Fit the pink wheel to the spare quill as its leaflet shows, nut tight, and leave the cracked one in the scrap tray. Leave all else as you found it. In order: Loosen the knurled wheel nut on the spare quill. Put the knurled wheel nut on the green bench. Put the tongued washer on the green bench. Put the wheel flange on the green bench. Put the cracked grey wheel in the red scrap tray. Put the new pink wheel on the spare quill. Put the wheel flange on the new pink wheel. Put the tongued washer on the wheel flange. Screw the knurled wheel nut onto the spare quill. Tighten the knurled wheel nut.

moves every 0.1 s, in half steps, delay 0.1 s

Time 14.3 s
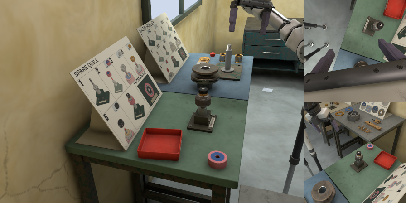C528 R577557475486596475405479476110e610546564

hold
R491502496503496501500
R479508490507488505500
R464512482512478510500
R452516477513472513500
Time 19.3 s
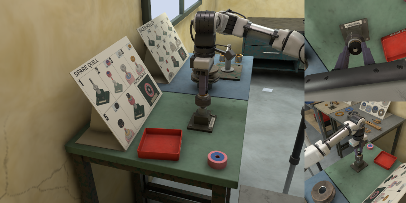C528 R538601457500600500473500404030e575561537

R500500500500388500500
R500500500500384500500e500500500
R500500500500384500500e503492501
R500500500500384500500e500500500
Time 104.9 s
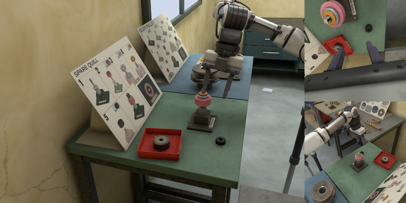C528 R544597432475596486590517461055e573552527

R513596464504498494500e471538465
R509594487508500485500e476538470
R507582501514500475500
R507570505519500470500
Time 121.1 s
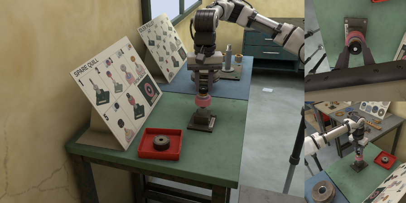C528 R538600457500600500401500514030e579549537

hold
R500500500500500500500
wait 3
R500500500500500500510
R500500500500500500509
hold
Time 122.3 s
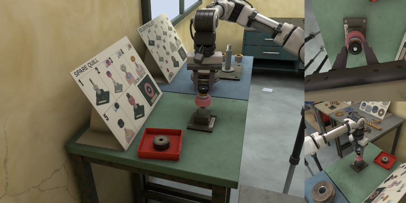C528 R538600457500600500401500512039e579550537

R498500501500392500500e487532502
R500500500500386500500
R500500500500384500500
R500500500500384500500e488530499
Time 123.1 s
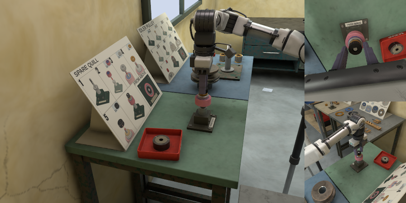C528 R538600457500600500491500400039e575560537

R500500500502386499500e502494499
R500502500500384500500e503494501
R501498502500384500500e500502500
R500500500500384500500e500498500
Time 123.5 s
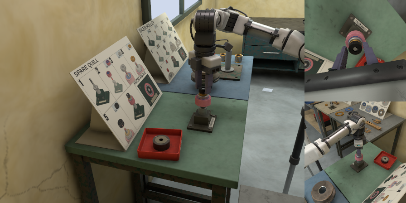C528 R538600457500600500567500426039e575560537

R499500498500386500500e502492499
R500500500500386500500
R500500500500384500500e499502498
R500500500502384499500e502492499
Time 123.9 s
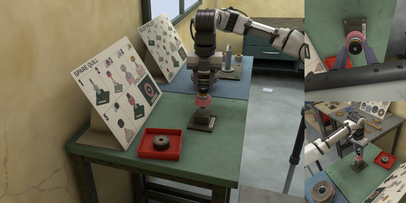C528 R538600457500600500600500499039e575561537

R500498500500386500500e500500500
R500500500500386500500e503494501
R498502501500384500500e501498502
R500500500500384500500e497506499
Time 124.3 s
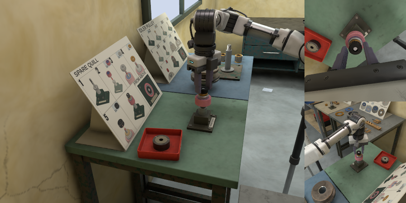C528 R538600457500600500568500573039e575559537

R502500499500384500500e500498500
R500500500500386500500e500500500
R500500500500386500500e497508499
R500500500500384500500e503496501
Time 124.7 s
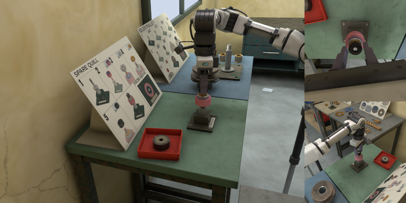C528 R538600457500600500492500600039e575561537

R500500500500384500500e501500502
R501500502500388500500e496514500
R500502500500422500500
R500500500500466500500
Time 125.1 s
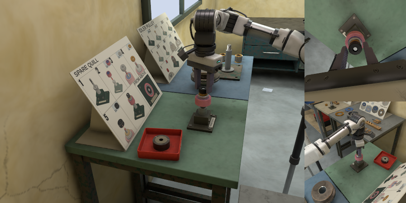C528 R538601457500600500423500563039e574562537

R500498500
R500500500500500500461
hold
hold
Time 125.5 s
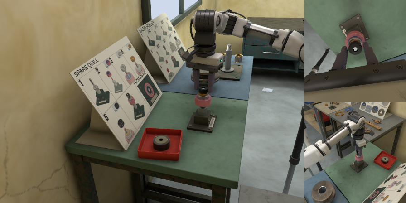C528 R538600457500600500418500558039e574563537

hold
hold
hold
R500500500500504500500
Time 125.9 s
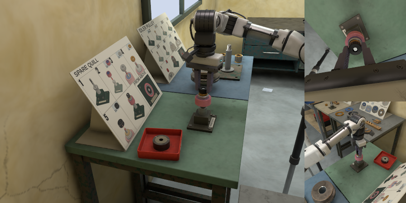C528 R538601457500600500418500558031e574563537

R500500500500538500500e505486502
R500500500500582500500
R500500500500608500500e511470504
R500500500500614500500
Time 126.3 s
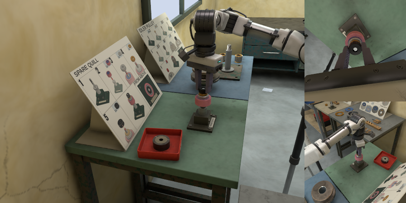C528 R538601457500600500446500584030e576559537

R500500500500614500500e512468501
R500500500500614500500e513464500
R500500500500616500500
R500500500500616500500
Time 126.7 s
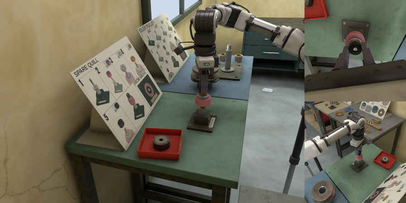C528 R538601457500600500525500597030e578552537

R500500500500616500500e504492500
R500500500500616500500
R500500500500614500500e498506501
R500500500500614500500
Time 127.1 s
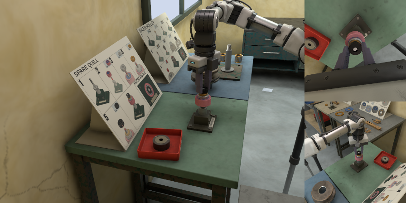C528 R538601457500600500588500547030e579551537

R500500500500616500500e497504499
R500500500500616500500
R498500501500616500500e500500500
R498500501500616500500e498504501
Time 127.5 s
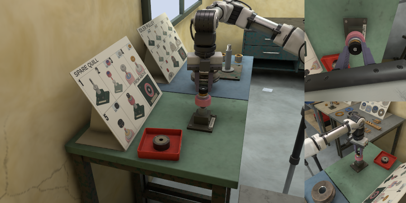C528 R538601457500600500594500467030e579550537

R498500501500616500500
R498500501500614500500e498506501
R498500501500614500500
R498500501500616500500e498506501
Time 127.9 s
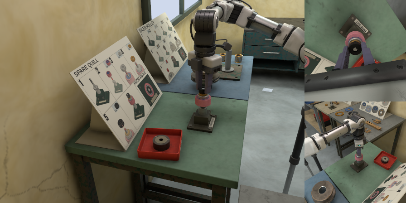C528 R538601457500600500539500408030e578551537

R498500501501616502500
R498500501501616502500
R498500501501616502500e501500502
R498500501500616500500
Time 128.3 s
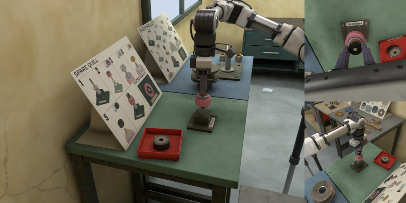C528 R538601457500600500458500409030e579550537

R498500501500616500500e498506501
R498500501501616502500
R498500501501614502500
R498500501500612500500
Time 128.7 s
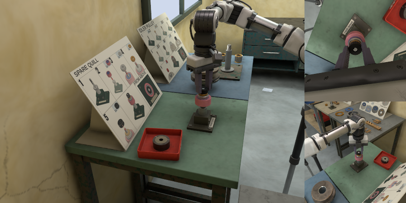C528 R538601457500600500405500470030e579549537

R499500503500578500500
R499500503501534502500
hold
hold
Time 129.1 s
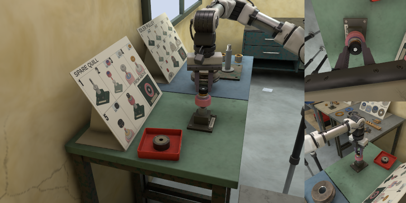C528 R538601457500600500401500514030e580546536

R498500501500500500510
R498500501500500500509
hold
hold
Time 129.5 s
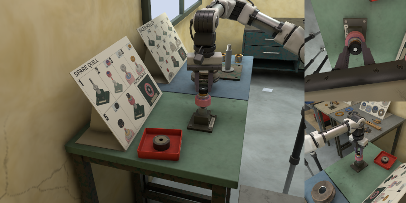C528 R538601457500600500401500515030e580546536

hold
hold
R502500499500496500500
R502500499500462500500
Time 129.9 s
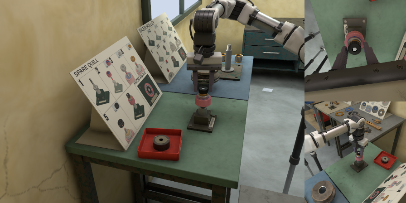C528 R538601457500600500401500514039e580546536

R500500500500418500500
R500500500500392500500e486534503
R500500500500386500500
R500500500500386500500e488528499
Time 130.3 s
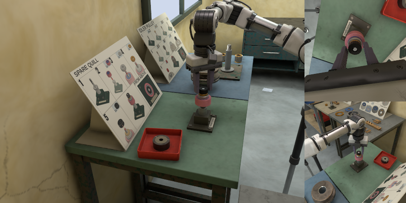C528 R538601457500600500414500448039e578553537

R500500500500384500500
R500500500500384500500
R500500500500384500500e487532497
R500500500501386502500e492522497
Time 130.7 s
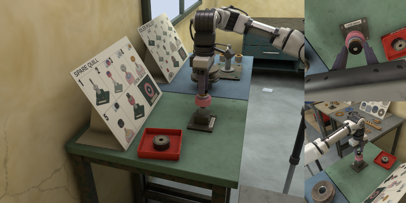C528 R538601457500600500481500402039e575560537

R500500500501386502500e502494499
R502500499502384499500e500498500
R500500500502384499500e499498498
R500502500500386500500e502494499
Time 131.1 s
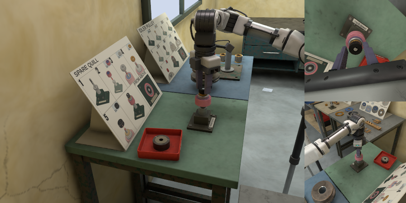C528 R538601457500600500559500420039e575560537

R500500500500386500500e501500502
R500498500500384500500e497506499
R500500500500384500500e502494499
R500502500500386500500
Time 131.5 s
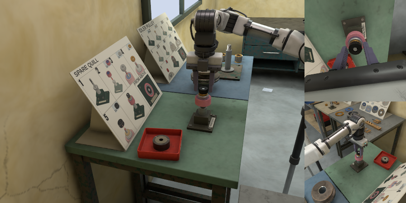C528 R538601457500600500599500489039e575560537

R500500500500386500500e497506499
R500500500500384500500e502492499
R500500500500384500500e500498500
R500500500500384500500e497506499
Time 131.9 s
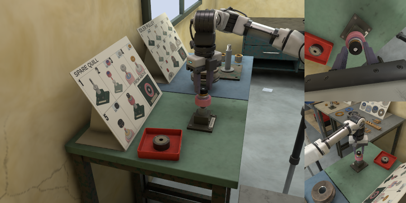C528 R538601457500600500575500566039e575560537

R500500500500386500500e502494499
R500500500501386502500e500500500
R500500500500384500500e502494499
R500500500500384500500e502494499
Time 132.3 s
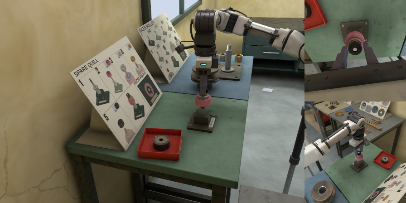C528 R538601457500600500502500600039e575560537

R500500500500386500500e497508499
R500498500500386500500
R500500500500388500500e491524496
R500502500500422500500
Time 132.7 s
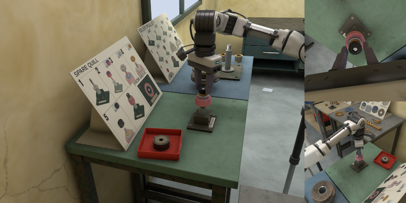C528 R538601457500600500428500570039e574564537

R500500500500466500500
hold
R500500500500500500461
hold
hold
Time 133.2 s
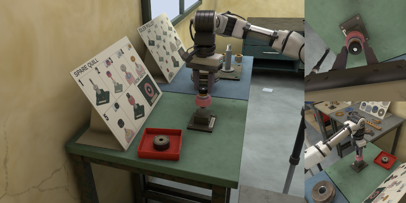C528 R538601457500600500418500558039e574564537

hold
hold
hold
R500500500500502500500
R500500500500538500500
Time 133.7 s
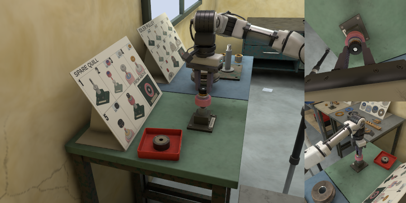C528 R538601457500600500419500558031e574564537

R500500500500582500500e506480504
R500500500500608500500
R500500500500614500500e511470504
R500500500500614500500
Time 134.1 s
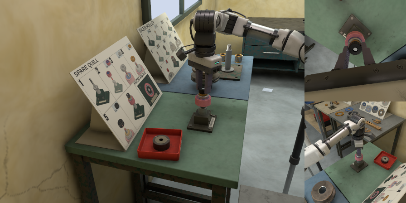C528 R538601457500600500464500593031e575560537

R498500501500616500500e512468501
R498500501500616500500e513464500
R498500501500616500500
R498500501500614500500e514462497
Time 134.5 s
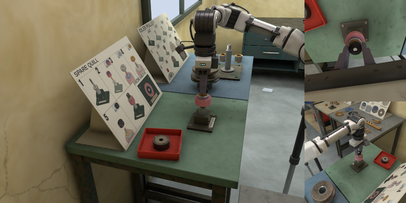C528 R538601457500600500544500590031e578553537

R498500501501614502500e506482499
R500500500501616502500
R500500500500616500500e500500500
R500500500500616500500e498504501
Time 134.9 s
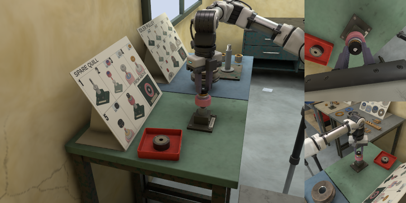C528 R538601457500600500596500528030e579550537

R500500500500616500500
R500500500500616500500e498504501
R498500501500614500500
R498500501500614500500e500502500
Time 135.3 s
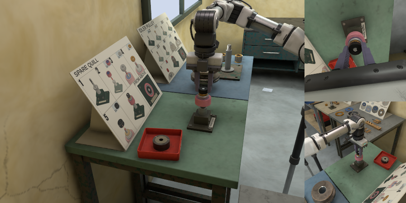C528 R538601457500600500585500448030e578551537

R498500501500616500500e500500500
R498500501500616500500e500500500
R498500501501616502500e500502500
R498500501501616502500
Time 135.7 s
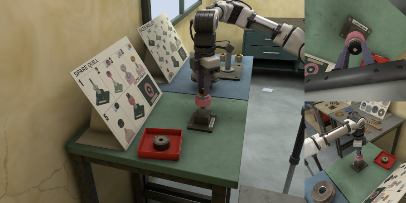C528 R538601457501600500519500402030e578551537

R498500501501616502500e498504501
R498500501501616502500
R498500501500614500500e498504501
R498500501500614500500e501500502
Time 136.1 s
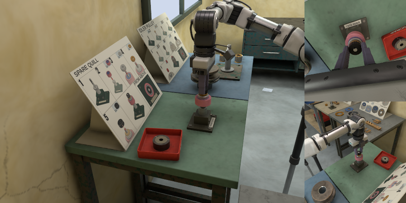C528 R538601457500600500440500420030e578551537

R498500501501616502500
R499500503501616502500e508482498
R499500503500612500500e503496501
R499500503500578500500
